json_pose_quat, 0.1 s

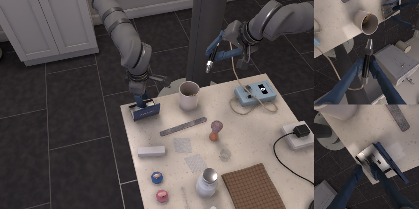R 596 -85 804, -12 -4 -99, 97 22 -12, 21. L 444 118 961, -22 -54 -81, 14 -84 53, 18. Camera 1153 206 1611, -55 -23 -80, -36 93 -2
{"right": {"position": [0.596, -0.085, 0.804], "rotation": [0.033, -0.622, -0.780, 0.054], "gripper": 0.021}, "left": {"position": [0.444, 0.118, 0.961], "rotation": [0.282, 0.951, 0.035, -0.126], "gripper": 0.018}}

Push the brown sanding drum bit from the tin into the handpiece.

{"right": {"position": [0.594, -0.087, 0.804], "rotation": [0.034, -0.694, -0.717, 0.046], "gripper": 0.024}, "left": {"position": [0.445, 0.118, 0.962], "rotation": [0.281, 0.951, 0.035, -0.126], "gripper": 0.000}}
